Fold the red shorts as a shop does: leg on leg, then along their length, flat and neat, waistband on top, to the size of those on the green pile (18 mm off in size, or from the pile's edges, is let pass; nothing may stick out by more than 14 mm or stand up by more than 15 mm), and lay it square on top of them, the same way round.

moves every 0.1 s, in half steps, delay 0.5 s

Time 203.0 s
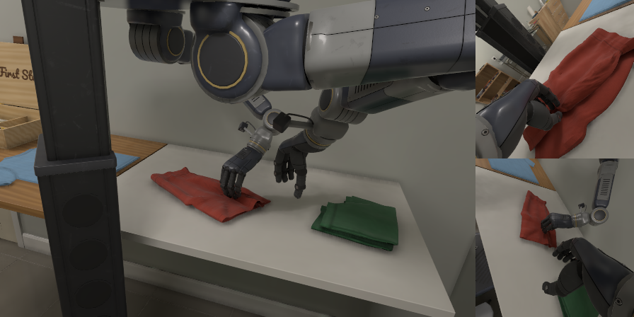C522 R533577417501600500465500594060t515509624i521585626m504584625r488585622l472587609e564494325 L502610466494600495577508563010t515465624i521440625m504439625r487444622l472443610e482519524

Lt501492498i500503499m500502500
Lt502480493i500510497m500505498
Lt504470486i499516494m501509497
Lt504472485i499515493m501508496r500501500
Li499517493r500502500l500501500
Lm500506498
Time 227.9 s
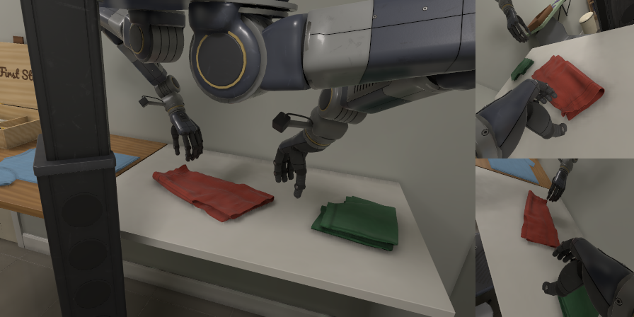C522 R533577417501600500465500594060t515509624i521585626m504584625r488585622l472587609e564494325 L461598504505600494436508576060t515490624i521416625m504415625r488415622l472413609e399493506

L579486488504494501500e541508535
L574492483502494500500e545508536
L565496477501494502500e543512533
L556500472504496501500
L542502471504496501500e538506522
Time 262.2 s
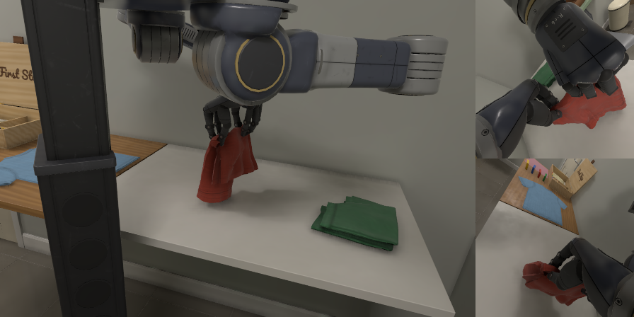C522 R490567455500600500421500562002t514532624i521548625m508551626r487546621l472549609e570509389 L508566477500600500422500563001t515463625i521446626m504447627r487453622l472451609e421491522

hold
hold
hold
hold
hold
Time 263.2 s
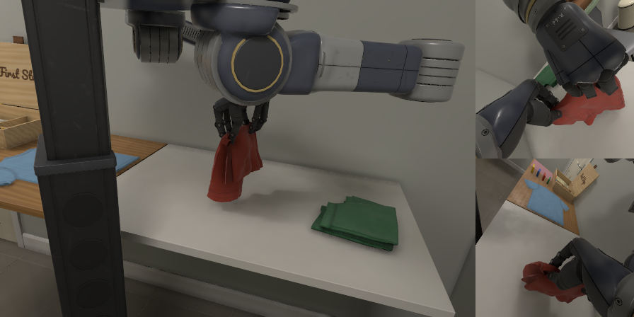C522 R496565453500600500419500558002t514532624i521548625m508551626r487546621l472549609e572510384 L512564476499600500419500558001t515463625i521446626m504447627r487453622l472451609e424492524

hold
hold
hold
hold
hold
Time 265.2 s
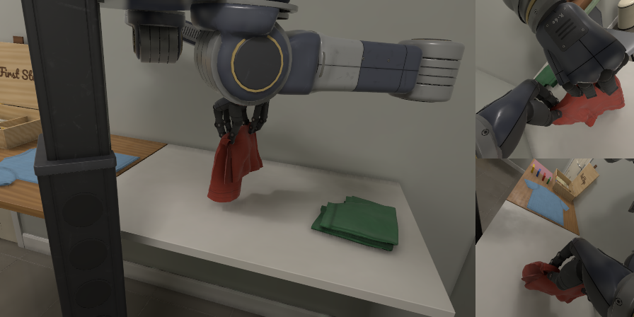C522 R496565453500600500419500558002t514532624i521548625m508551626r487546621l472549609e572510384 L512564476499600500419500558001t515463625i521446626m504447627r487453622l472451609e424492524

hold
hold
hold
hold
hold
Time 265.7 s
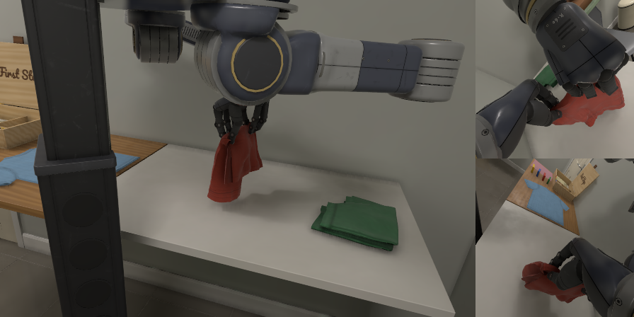C522 R496565453500600500419500558002t514532624i521548625m508551626r487546621l472549609e572510384 L512564476500600500419500558001t515463625i521446626m504447627r487453622l472451609e424492524

hold
hold
R503498497500498500500 L505498497500498498500
R512496495500496498500 L510498494500496498500
R520496493500496498500 L516498494
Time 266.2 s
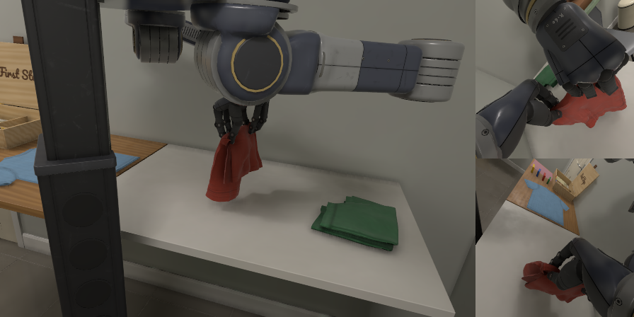C522 R496565453500600500419500558002t514532624i521548625m508551626r487546621l472549609e572510384 L512564476500600500419500558001t515463625i521446626m504447627r487453622l472451609e424492524

R527496492500496500500 L522496493502496500500e528508513
R531496489500496500500 L531496491500496500500e535518517
R538496487500496500500 L537494491500496500500e543510517
R545496486500496500500 L542494490500494500500
R551496486500494500500 L546496489500494500500e556506514
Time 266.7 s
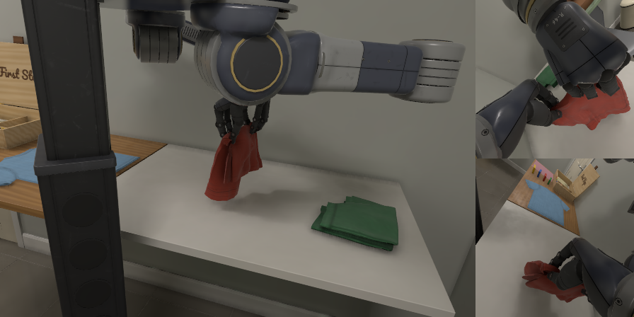C522 R497564453500600500418500557002t514532624i521549625m508551626r487546621l472549609e572510384 L513564476500600500418500557001t515463625i521446626m504447627r487453622l472451609e425492524

R555496485500494500500 L550496488500494498500e556516514
R560496484498494500500 L554496488502494499500e563514511
R561496484498492500500 L557496487502492500500e570504507
R563498484500492500500 L557498487500492500500e567496502
R564500483500494500500 L557500487500492498500e566496498
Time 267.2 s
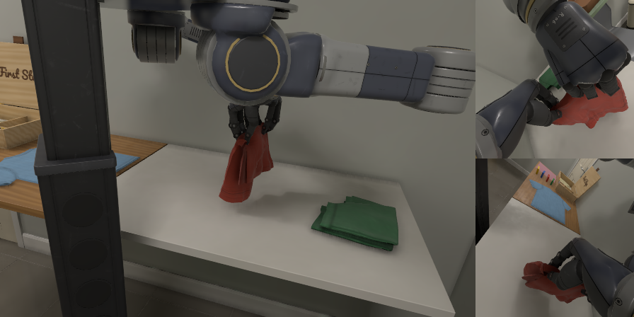C522 R507564451500600500416500554002t514532624i521549625m508551626r487546621l472549609e574513376 L522563474500600500416500554001t515463625i521446626m504447627r487453622l472451609e436493527

R562500482500494498500 L557500487500494498500e565494493
R560500484500492498500 L557500487500494500500e563498493
R560502484498492500500 L554500488500492500500
R557504485498494500500 L550502488
R553504486500494500500 L546504489500494498500
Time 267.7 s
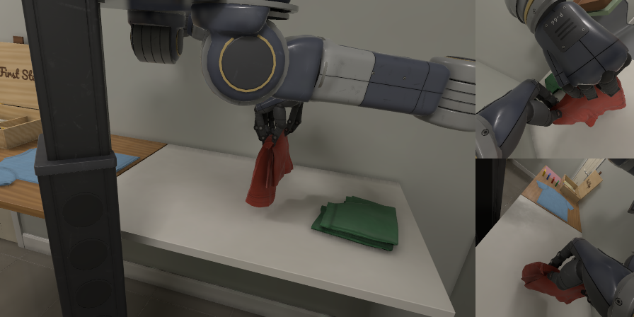C522 R523563447500600500413500548002t514532624i521549625m508551626r487545621l472549609e575515366 L537563471500600500413500549001t515463625i521446626m504447627r487453622l472451609e453495530

R546502489500494500500 L541504491500494498500
R540502489e500496498 L537502492500494500500
R533502490499496498500 L531502493
R529502493 L524502494500496498500
R520502495500498500500 L517502496e521496491
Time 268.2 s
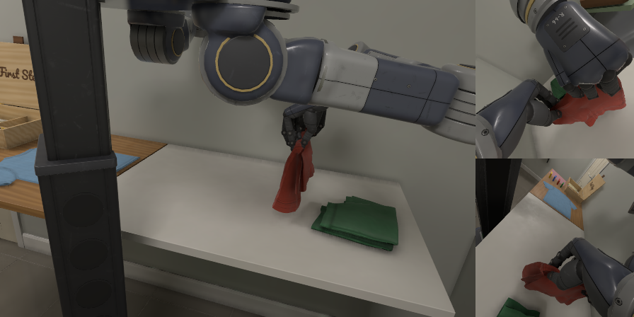C522 R540564443500600500410500543002t514532624i521549625m508551626r487545621l472549609e575518359 L553564468500600500410500543001t515463625i521446626m504447627r487453622l472451609e470495528

R512502495 L511500497e516494492
Le509500496
R500498498
R498498500 L498498500
hold
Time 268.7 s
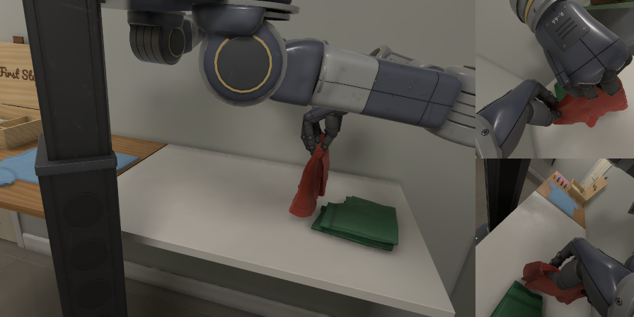C522 R552565441501600500408501539002t514533624i521549625m508551626r487546621l472549609e575518358 L563565466500600500408500539001t515463625i521446626m504447627r487453622l472451609e479497525

hold
hold
hold
R498498500
hold
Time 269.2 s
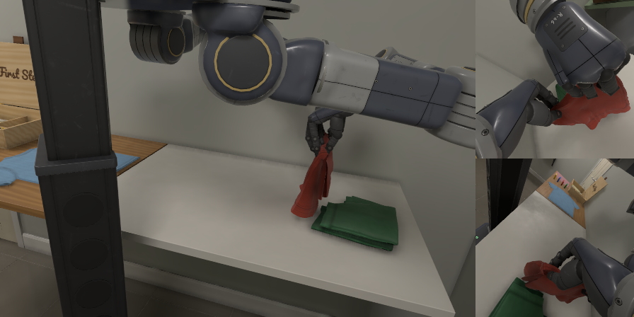C522 R554565440500600500408500539002t514533624i521549625m508551626r487546621l472549609e575518357 L564565466501600500408501539001t515463625i521446626m504447627r487453622l472451609e480496524

hold
hold
hold
hold
hold
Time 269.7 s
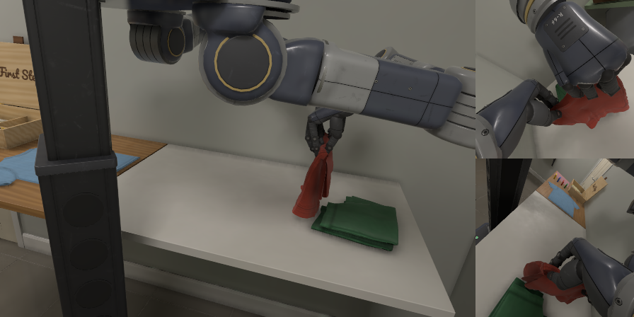C522 R553565440500600500408500539002t514533624i521549625m508551626r487545621l472549609e575518357 L565565466501600500408501539001t515463625i521446626m504447627r487453622l472451609e480496524

hold
hold
hold
hold
hold
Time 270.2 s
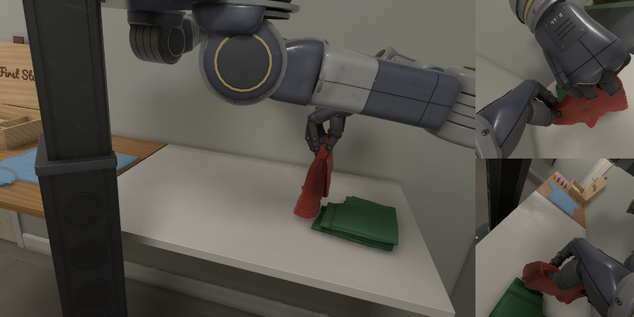C522 R553565440500600500408500539002t514533624i521549625m508551626r487545621l472549609e575518358 L565565466501600500408501539001t515463625i521446626m504447627r487453622l472451609e480496524

hold
hold
hold
hold
hold
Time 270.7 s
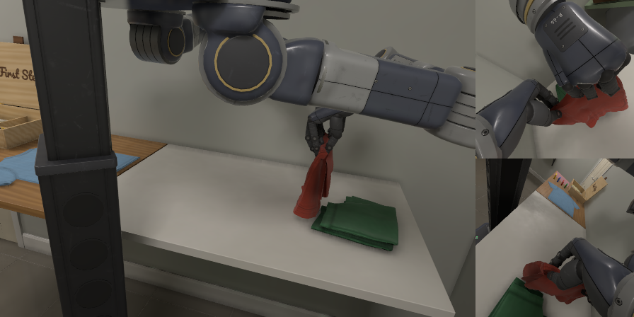C522 R553565440500600500408500539002t514533624i521549625m508551626r487545621l472549609e575518358 L565565466501600500408501539001t515463625i521446626m504447627r487453622l472451609e480496524

hold
hold
hold
hold
hold
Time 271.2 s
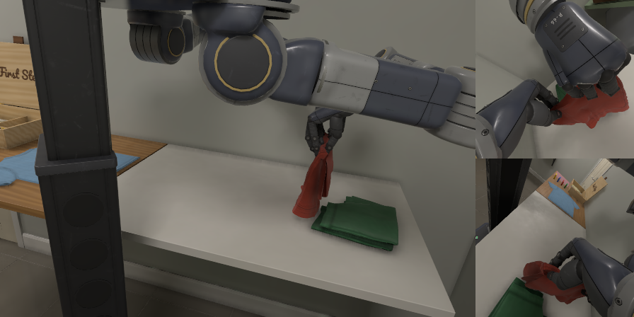C522 R553565440500600500408500539002t514533624i521549625m508551626r487545621l472549609e575518358 L565565466501600500408501539001t515463625i521446626m504447627r487453622l472451609e480496524

hold
hold
hold
hold
hold
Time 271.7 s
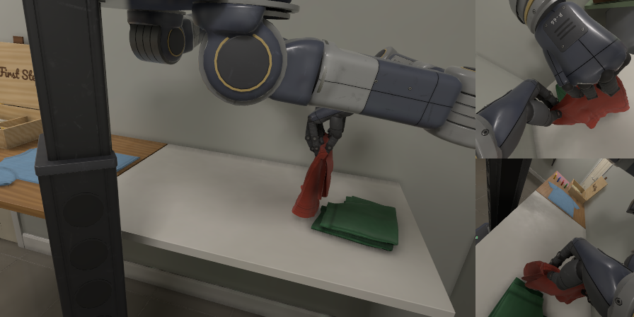C522 R553565440500600500408500539002t514533624i521549625m508551626r487545621l472549609e575518358 L565565466501600500408501539001t515463625i521446626m504447627r487453622l472451609e480496524

hold
hold
hold
hold
hold
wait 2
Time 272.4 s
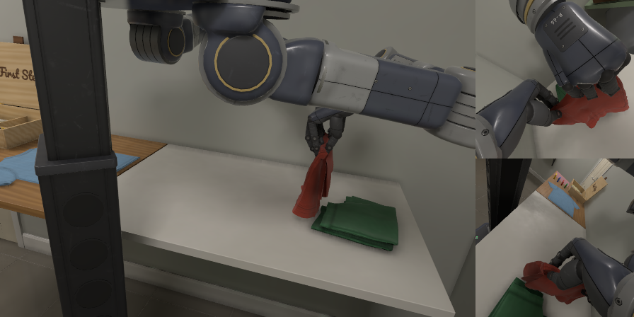C522 R553565440500600500408500539002t514533624i521549625m508551626r487545621l472549609e575518358 L565565466501600500408501539001t515463625i521446626m504447627r487453622l472451609e480496524

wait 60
R501504496502498500500 L501504496501500502500
R504508491 L504510493501500504500
R509512490501500502500 L508514492
R512516493 L512516493501500502500
R514520493 L514518493
R514520491501500502500 L514522493501500502500
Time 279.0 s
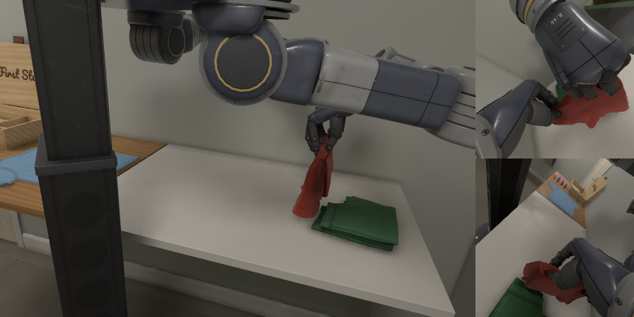C522 R553565440500600500408500539002t514533624i521549625m508551626r487545621l472549609e575518358 L565565466501600500408501539001t515463625i521446626m504447627r487453622l472451609e480496524

R515522489 L514524491
R517526490501500502500 L517524490501500502500
R519528490501500502500e499508498 L519526490
R521528491501500502500e498510500 L521528491501500502500
R521526489501500502500e497514497 L521526491501500502500
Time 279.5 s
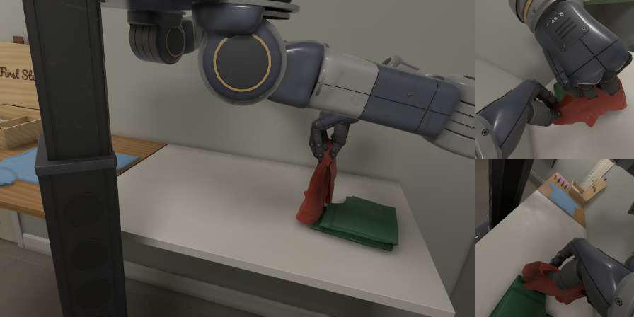C522 R556569439499600501408499538002t514533624i521549625m508551626r487545621l472549609e574521356 L567569464498600501408498539001t515463625i521446626m504447627r487453622l472451609e485498522

R521526489501500504500 L523526489501500502500
R526522488 L526524488501500502500
R526520488501500502500 L526522488501498502500e532512477
R526518486501500502500 L526518488501498502500
R526516486 L526514488501500502500
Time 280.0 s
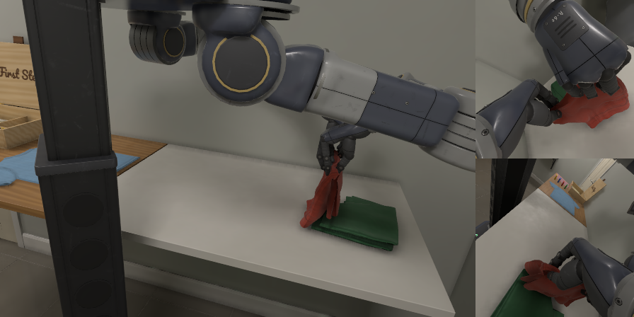C522 R562577436496600502408496539002t514533624i521549625m508551626r487545621l472549609e573525354 L573577462495600502408495539001t515463625i521446626m504447627r487453622l472451609e492503519

R526514488501500502500 L526512488501500502500
R523512491 L523510489501500502500
R519510490 L519510490
R516508492500500502500 L516510492502500500500
R514506493 L514506493502500500500
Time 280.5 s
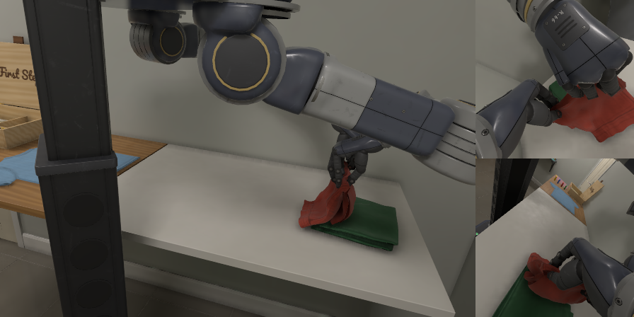C522 R569583433493600503408492539002t514533624i521549625m508551627r487546621l472549609e572528354 L580583459492600503408492538001t515463625i521446626m504447627r487453622l472451609e500507514

R510504494 L512504495
R505502497 L505502497
R500500498
L498498501500500500500
hold
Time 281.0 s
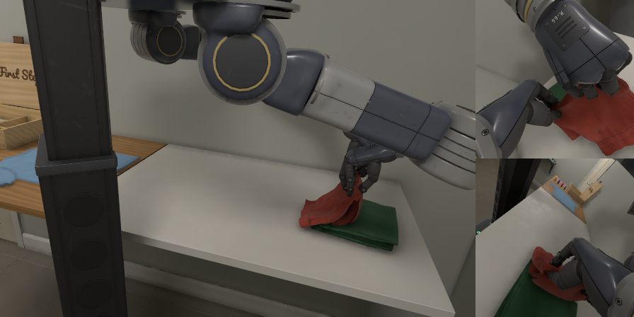C522 R575587430491599504408490539002t514533624i521549625m508551627r487545621l472549609e572530354 L586587456490599504408489538001t515463625i521446626m504447627r487453622l472451609e506511508

hold
hold
hold
hold
R498498500502500500500 L496498501
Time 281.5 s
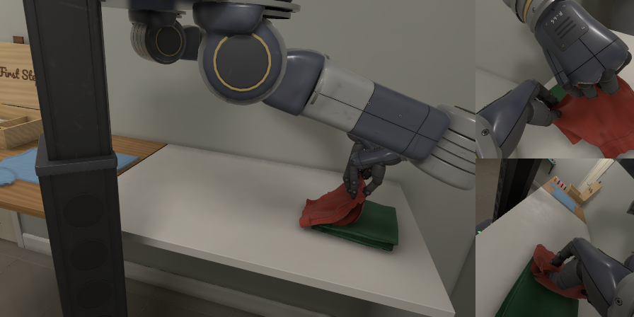C522 R577588430490599504408489539002t514533624i521549625m508551627r487546621l472549609e572530355 L588588456490599505408489539001t515463625i521446626m504447627r487453622l472451609e507511506

hold
R496498499500500500500
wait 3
R502502499 L502502499
R507504498 L507504496
R511506497500502502500 L512506495500502502500
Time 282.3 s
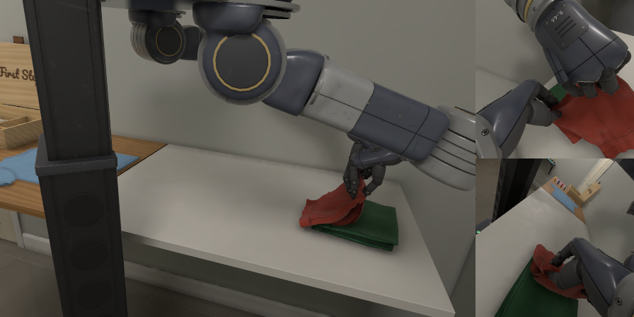C522 R577588430490599505408489538002t514533624i521549625m508551627r487546621l472549609e572530355 L588588456490599505408489539001t515463625i521446626m504447627r487453622l472451609e507511507

R514508495 L514508493
R514510493501502502500 L516510494
R514510491 L518510492501502502500
R516512492501502502500 L518512492
R518514492 L520514493502502500500
R518514492500502500500 L520516493502502500500
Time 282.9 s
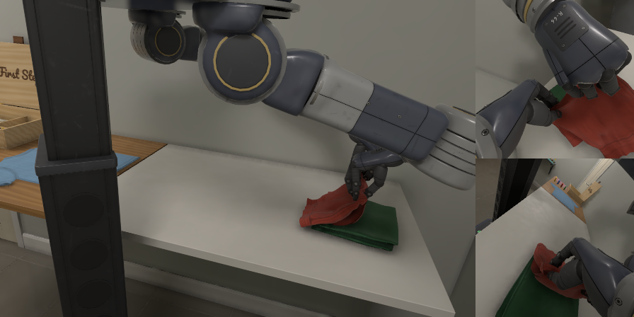C522 R579589429490599504409489539002t514533624i521549625m508551627r487545621l472549609e572531356 L590589455489599505409488539001t515463625i521446626m504447627r487453622l472451609e509513505

R518516492500502500500e503496515 L520516493
R518516492 L518516492e517514471
R518514492 L518516492e515512471
R516514494 L516514494e515516473
R514516493 L514514493e510520474
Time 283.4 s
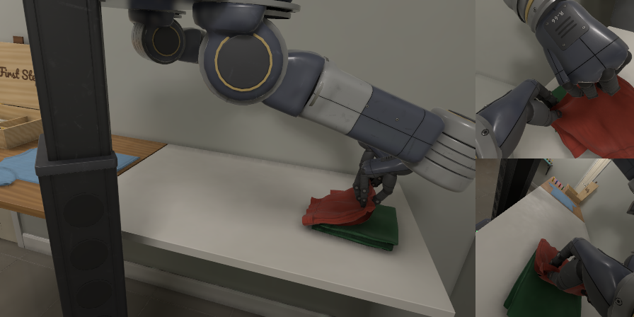C522 R584592427487599506410486540002t514533624i521549625m508551627r487546621l472549609e571532357 L595592453487599506410486541001t515463625i521446626m504447627r487453622l472451609e513517499

R512514495 L512514495e510516476
R510512494 L510512494e508512477
R507510496 L507510496e509512480
R507506496 L505506497
L500504498500502500500
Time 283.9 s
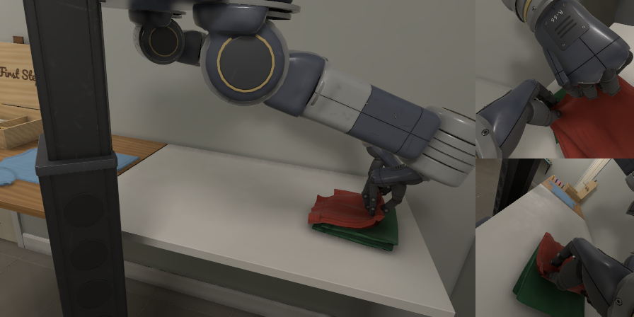C522 R589597425487599506410486541002t514533624i521549625m508551627r487546621l472549609e571532361 L601597451487599506410485541001t515463625i521446626m504447627r487453622l472451609e517520492

hold
hold
hold
R500500498500502500500 L500500498
R502504499 L502502499499498498500
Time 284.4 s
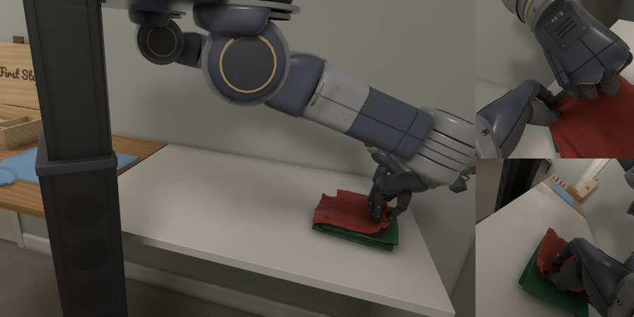C522 R593601424487599506410486541002t514533624i521549625m508551627r487546621l472549609e571533364 L604601450487599506410486541001t515463625i521446626m504447627r487453622l472451609e519523487

R505504497499502498500 L503504497
R505504497 L505504497
R505504497 L505504497
R503506497 L503504497
L500502498
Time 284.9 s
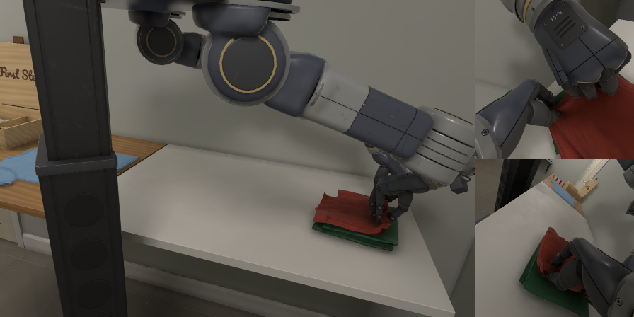C522 R593601424487599506410486542002t514533624i521549625m508551627r487546621l472549609e571533365 L605601449487599506410486542001t515463625i521446626m504447627r487453622l472451609e519524486

R498500500500500500500 L498500500
hold
hold
hold
hold
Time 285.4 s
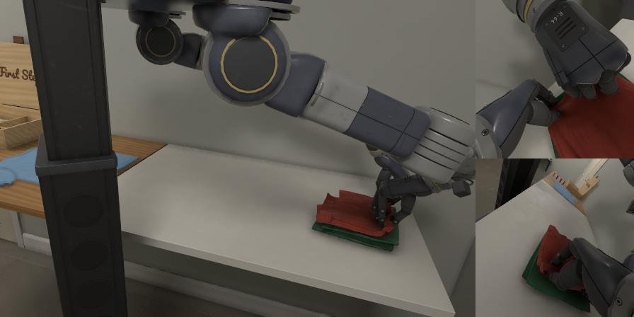C522 R595603423488599505410487542002t514533624i521549625m508551627r487546621l472549609e571534366 L607602449488599505410486541001t515463625i521446626m504447627r487453622l472451609e520525484

Rt506536484i497479489 L498500500500502500500
R499498498501498502500t504526490i498489495m497494496r500505500l499506501 L500500500t504472487i499513494m500506495r499493501l498494502
R500496498502498500500t502504498i500510501m497509499r499516501l498516501 L500498498t501497496i500491500m499489499r499484501l498483502
R500496498t501487501i500523501m498518500r498525502l499523501 L500496498500500498500t500516499i499484500m500484499r499476500l500477501
R500496498499500498500t502484501i501522499m499522500r500522501l501521499 L500494498t500522500i499482499m500481499r500482500
R500494498497500497500t501483501i500518498m499516499r501513499 L500494500499500498500t500522501i499486499r501492499l502491499
R500494498t500494500i500507499m499507499r501506499 L500494500497500495500t500509500i500494499m500494499r501494499l502494499
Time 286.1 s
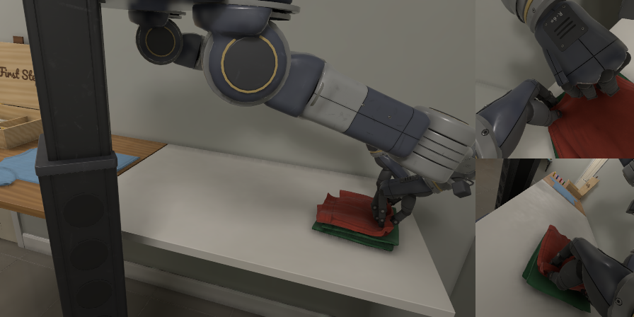C522 R595603423488599506410486542002t514533624i521549625m508551627r487546621l472549609e571534367 L607603449488599506410486542001t515463625i521446626m504447627r487453622l472451609e520526483

R500494498499500496500t500499500i500501500m500501499 L500494500t500501500m500499500r501496499l501496499
R500494498499500496500 L500494498499500496500
R500494498497500495500t500501500 L503494497499500496500t500498500
R499496498497500495500 L500496498497500495500
R499496498499500496500 L500496498497500495500
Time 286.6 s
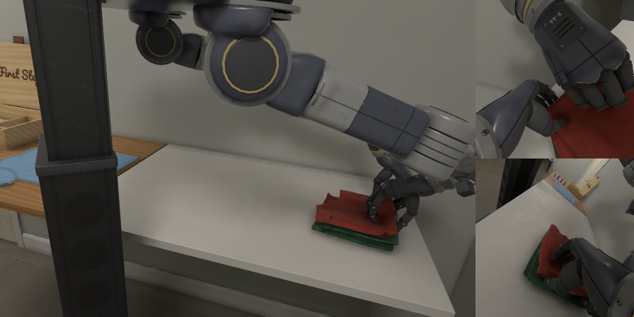C522 R596602423489599505410488541041t515518624i521575625m504575626r487573622l472576609e571533368 L608602448489599505410488542042t515482624i521426625m504425625r487429622l472427610e520526482

R498496500499500496500 L498496500499500496500
R498494500499500496500 L498496500499500496500
R498492500 L498492501
R498490500 L496490501
R496486501 L496486501
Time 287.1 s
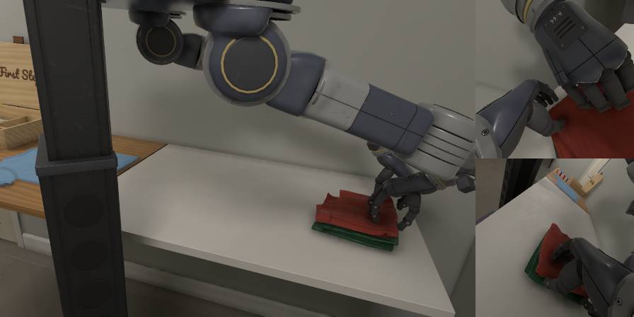C522 R598601422492600503409492542041t515519624i521574625m504575625r487575622l472577609e572532366 L609601448493600503410492542040t515481624i521426625m504425625r488425621l472423609e520526484

R496482501 L496482501
R496486499498500500500
hold
hold
hold
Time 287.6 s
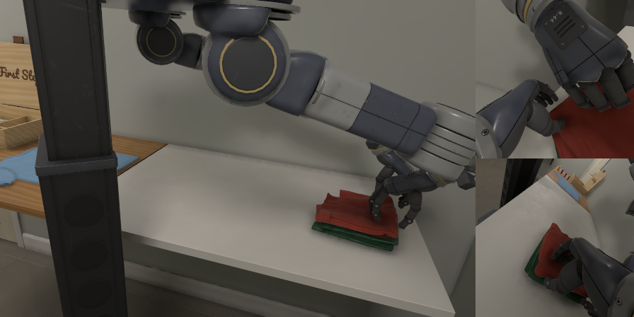C522 R598600422495600503409494542041t515519624i521574625m504575625r487575622l472577609e572531364 L610600447495600503410495542040t515481624i521426625m504425625r488425621l472423609e519526485

hold
hold
R495498503
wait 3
R504496491500500498500 L489494495
R514494485499498496500 L480492491500498500500
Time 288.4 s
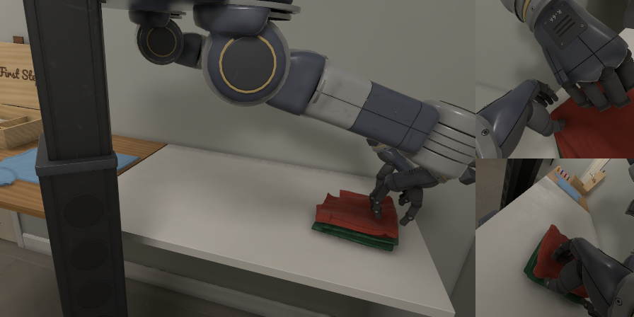C522 R598598422495600502409494542041t515519624i521574625m504575625r487575622l472577609e572530363 L610598448495600503410494542040t515481624i521426625m504425625r488425621l472423609e519525486

R519492482498498493500 L476492490500496500500e496484516
R517494481496498491500 L476494490e497482512
R515496481496496491500 L478494490500496502500
R514496485498496491500 L479496493
R511500488498496491500 L483500494500496500500
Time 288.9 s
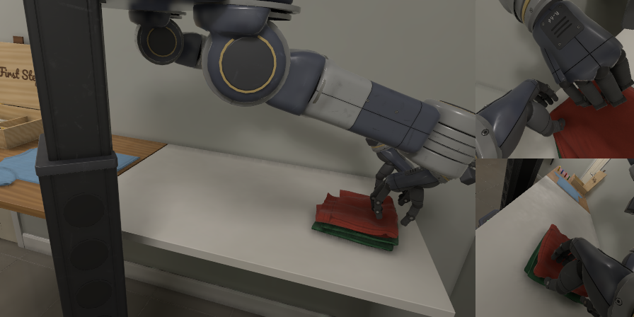C522 R599597421495600502409495542041t515519624i521574625m504575625r487575622l472577609e572530363 L609597447495600503410495542040t515481624i521426625m504425625r488425621l472423609e519524487

R506504491496496491500 L487504495500496500500
R501508494 L490508498
R501512496499500498500 L492510498
R500514498 L494514499
R498516500 L494516499
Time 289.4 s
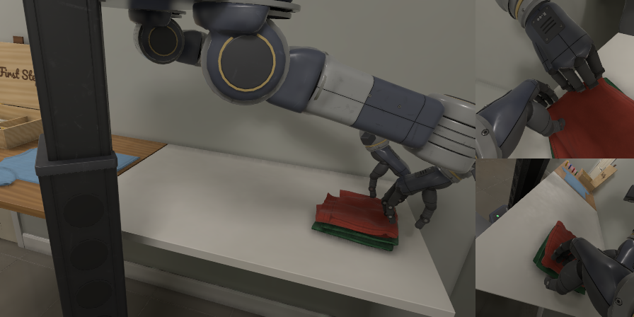C522 R605597416503600499408503539041t515519624i521574625m504575625r487575622l472577609e573528362 L603596444494600502408494539040t515481624i521426625m504425625r488425621l472423609e518520491

R496516501 L496518499
R496516499 L496516499
L498508501
hold
R496498501 L496500499
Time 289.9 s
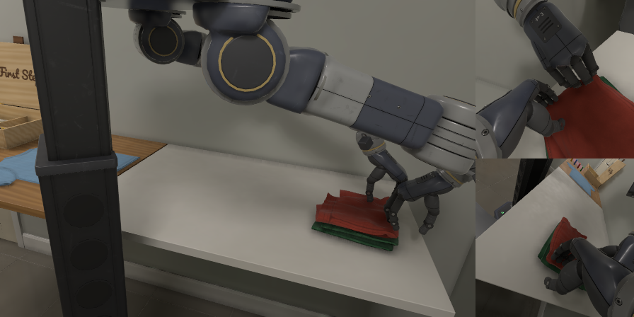C522 R606600415506600498408507538041t515519624i521574625m504575625r487575622l472577609e573528362 L602600444494600502408494538040t515481624i521426625m504425625r488425621l472423609e517521491

hold
hold
R498502500 L496500501
R498506500 L496504501
R496508501
R496508501 L498504500
